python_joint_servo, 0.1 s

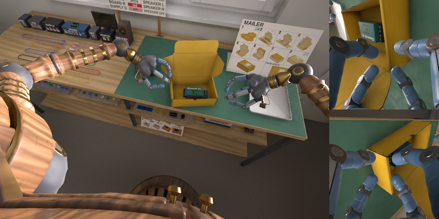R joints 62 63 -91 95 105 -71 -24, 654 -174 875, -7 72 -69, 66 55 51, 45, tips 0 -33 177, 32 0 176, 0 31 176, -30 0 176. L joints 63 72 -103 97 117 -51 -23, 676 167 871, 7 -77 -64, -74 39 -54, 44, tips 0 37 174, 26 0 171, 0 -27 172, -32 0 172. Torso joints 309. Base. Camera 103 19 1538, 50 14 -86, 26 -97 0
right.servo_j([1.083, 1.100, -1.592, 1.666, 1.836, -1.242, -0.412])
right.gripper.move(0.045)
right.move_thumb(0.000, -0.033, 0.177)
right.move_index(0.032, 0.000, 0.176)
right.move_middle(0.000, 0.031, 0.176)
right.move_ring(-0.030, 0.000, 0.176)
left.servo_j([1.094, 1.260, -1.797, 1.686, 2.045, -0.892, -0.409])
left.gripper.move(0.044)
left.move_thumb(0.000, 0.037, 0.174)
left.move_index(0.026, 0.000, 0.171)
left.move_middle(0.000, -0.027, 0.172)
left.move_ring(-0.032, 0.000, 0.172)
torso.move(0.309)
base.move(0.000, 0.000, 0.000)

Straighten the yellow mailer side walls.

right.servo_j([1.085, 1.081, -1.602, 1.652, 1.819, -1.234, -0.434])
right.gripper.move(0.054)
right.move_thumb(0.000, -0.037, 0.179)
right.move_index(0.038, 0.000, 0.179)
right.move_middle(0.000, 0.037, 0.179)
right.move_ring(-0.038, 0.000, 0.179)
left.servo_j([1.022, 1.264, -1.790, 1.644, 2.046, -0.867, -0.386])
left.gripper.move(0.096)
left.move_thumb(0.000, 0.049, 0.179)
left.move_index(0.050, 0.000, 0.179)
left.move_middle(0.000, -0.070, 0.181)
left.move_ring(-0.050, 0.000, 0.179)
